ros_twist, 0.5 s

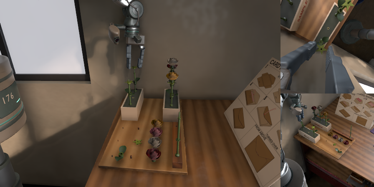R 605 250 1027, -10 -8 -99, -99 -10 11, 32. Base. Camera 630 -675 1302, 2 91 -41, 100 -3 -4

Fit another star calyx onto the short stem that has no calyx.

twist: {linear: {x: 0.000, y: -0.002, z: -0.009}, angular: {x: 0.00, y: 0.00, z: 0.00}}
gripper: {position: 0.029}
cmd_vel: {linear: {x: 0.000, y: 0.000}, angular: {z: 0.000}}
